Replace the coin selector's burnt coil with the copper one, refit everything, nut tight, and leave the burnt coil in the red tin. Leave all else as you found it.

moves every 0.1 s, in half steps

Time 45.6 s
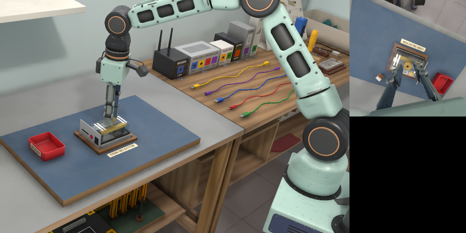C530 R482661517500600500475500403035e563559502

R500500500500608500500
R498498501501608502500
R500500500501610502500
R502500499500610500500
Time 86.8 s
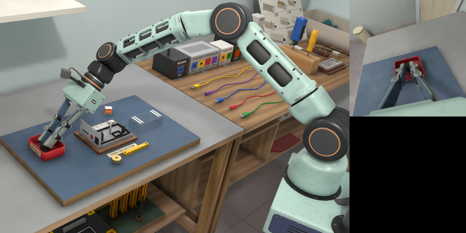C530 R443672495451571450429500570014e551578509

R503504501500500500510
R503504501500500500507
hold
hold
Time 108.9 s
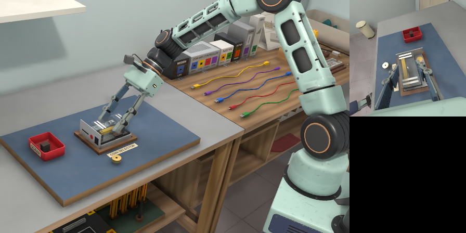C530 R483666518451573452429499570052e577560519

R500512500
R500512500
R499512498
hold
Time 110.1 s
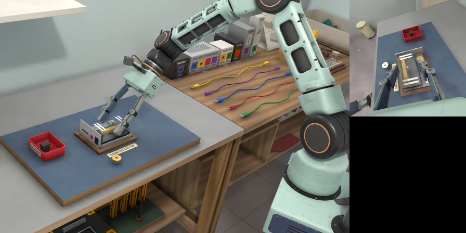C530 R483666518452573452429500571062e577561519

R500462500
R503462490507496495481
R507466474517488489500
R510480458526484484500
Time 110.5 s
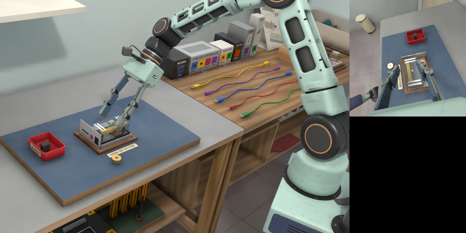C530 R483659515456578454426498568056e578555512

R514496452528482483500
R514506448528482483500
R514512448530482482500
R515516449530482482500
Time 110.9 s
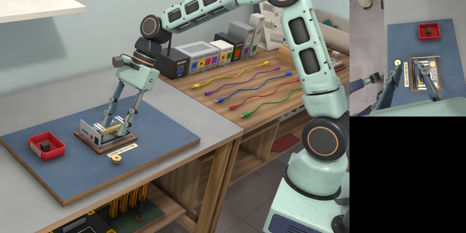C530 R487660503475592470417495555043e575549499

R513520450527482481500
R513526455527482481500
R514532456530482482500
R511532466528482483500
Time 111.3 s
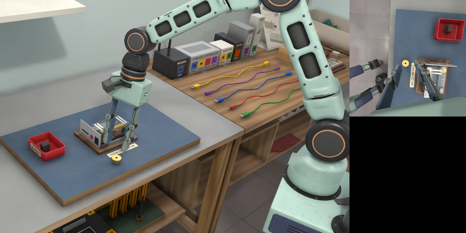C530 R490665494490598486410497544043e569549487

R506528481528482483500
R504522492523462487500
R500510496511428494500
R500502500503404497500e500504528
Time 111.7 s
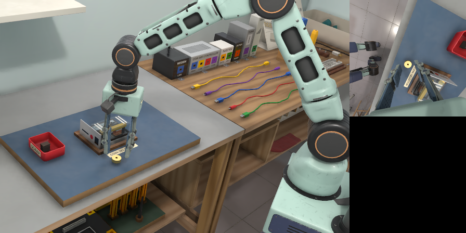C530 R491670491501600500400501503043e563552482

R499498503500396500500
R500498500500394500500
R502500499500394500500
R500502500500394500500
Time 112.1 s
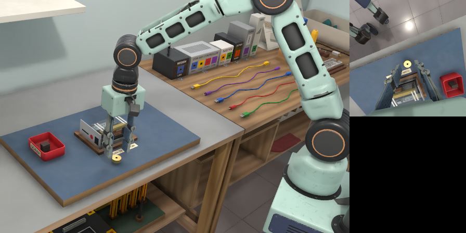C530 R491669491500600500429500430043e565552488

R500502500499394498500
R499500498499396498500
R500500500500394500500
R500500500500394500500e506510534
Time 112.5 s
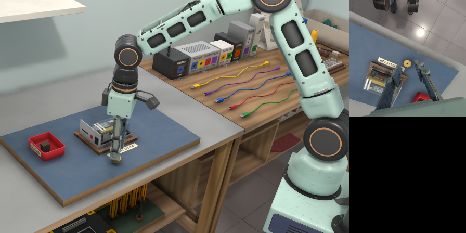C530 R491670491500600500500500400043e565554494

R500500500500394500500
R498500501500394500500
R500500500502396499500
R500500500502394499500
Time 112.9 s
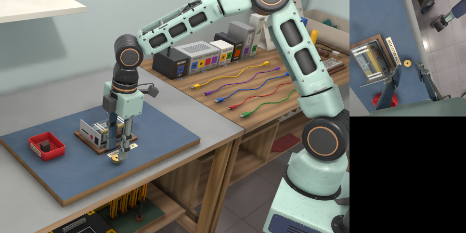C530 R490670491500600500565500424043e566556501

R500500500500394500500e503518537
R500500500500394500500
R500502500500396500500
R501504497502418499500
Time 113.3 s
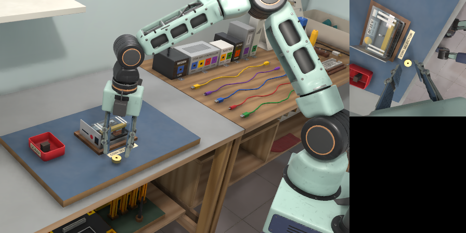C530 R490670491500600500600500502043e567560509

R500510500500460500500
R499512498
R500508500
hold
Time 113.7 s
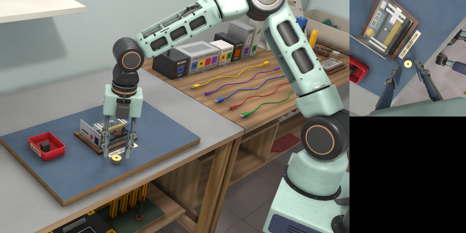C530 R490672491500600500599500511043e566562511

R500500500
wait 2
R501512504
R502524506
R501524504
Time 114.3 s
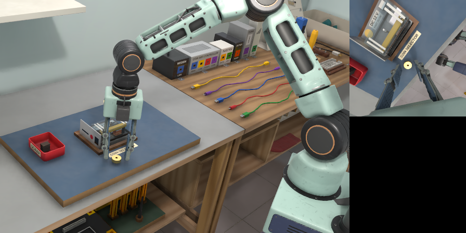C530 R491674492500600500599500511043e566562511

R501516502
R500508500
hold
R500500500
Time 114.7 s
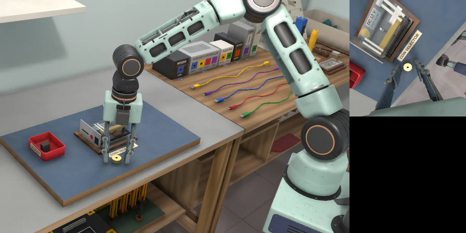C530 R491676492500600500599500511043e565563511

R501500502502500499460
R501500502502500499460
R500500500500500500460
hold
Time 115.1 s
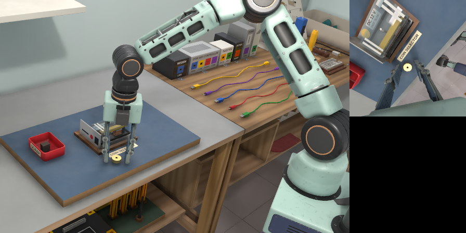C530 R491676492500600500599500511043e565563511

hold
R499500498500500500460
R500500500500500500467
hold
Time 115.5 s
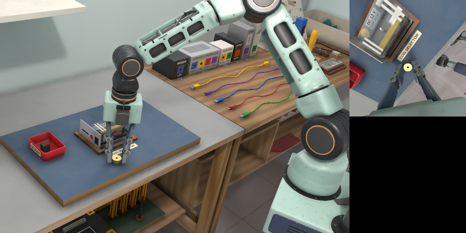C530 R491676492500600500599500511025e565563511

hold
hold
hold
hold
R500494500
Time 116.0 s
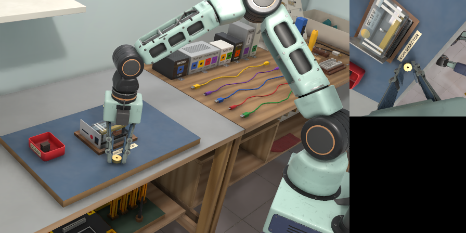C530 R491676492500600500599500511025e565563511

R498486501500496500500
R496468508500484500500e511496511
R494454519500472500500e517498517
R490450536500464500500
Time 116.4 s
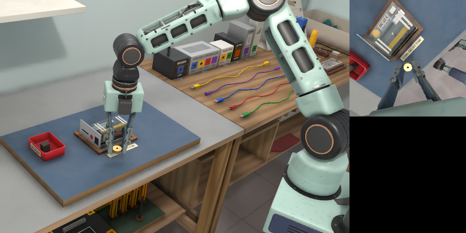C530 R490670494500600500598500522025e567562513

R483452547500464500500
R480458555502464499500
R478466560502464499500
R476470562500464500500
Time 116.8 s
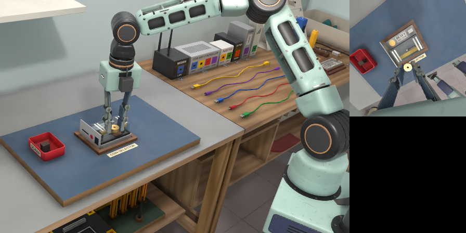C530 R486660507500600500586500551025e569565517

R479474563500464500500
R483484551500464500500
R487494535503466501500
R494506517503478501500
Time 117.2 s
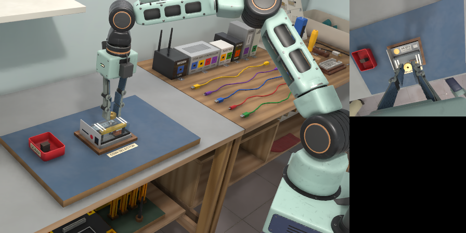C530 R482657517500600500570500571025e569569522

R498510507
R499510503
R500504500
hold
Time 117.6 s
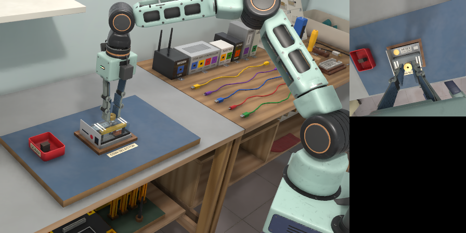C530 R482659518500600500569500572025e568570522

hold
hold
R500504500
R499508498
R499508498
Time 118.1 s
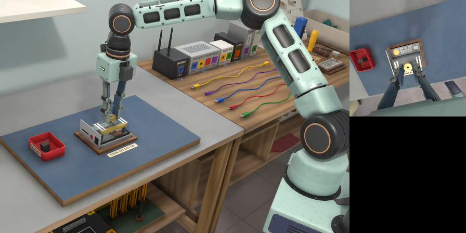C530 R482660517500600500569500572025e568570522

R500508500
R500510500
R500510500
hold
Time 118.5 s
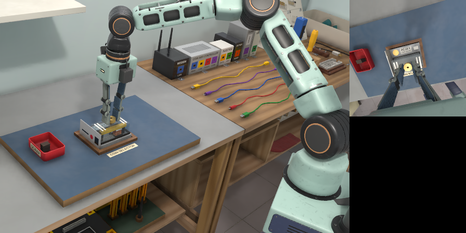C530 R482661518499600500569500572025e568571523

hold
R500504500498544501500
R500504500498588501500
R499504498498604501500e495484481
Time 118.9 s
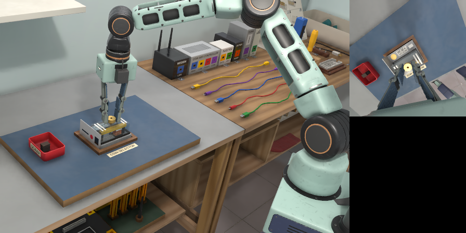C530 R482661518500600500588500547025e567569520

R501504497498606501500
R501504497498608501500
R501504497498608501500
R499506498499608503500
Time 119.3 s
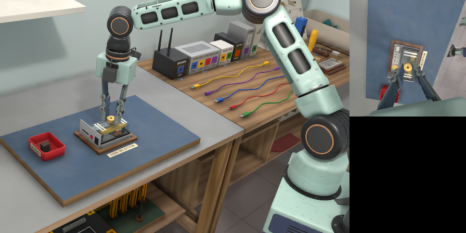C530 R483661518500600500591500460025e566565515

R499506498499608503500e498486477
R499506498499608503500
R499506498501608502500
R499506498501608502500
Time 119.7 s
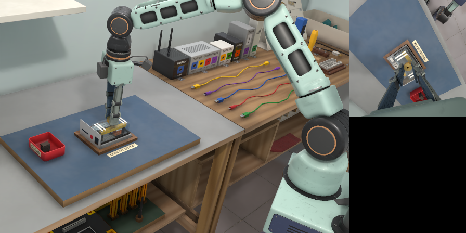C530 R483661517500600500544500410025e565562509

R499506498501608502500
R499506498500606500500
R499506498498606501500
R499506498501608502500e494492479
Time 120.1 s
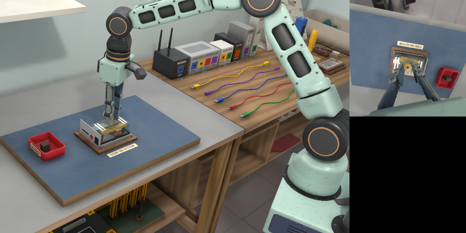C530 R483661517500600500456500410025e563559503

R499506498501608502500
R497506499499608503500
R497506499499608503500
R497506499499606503500
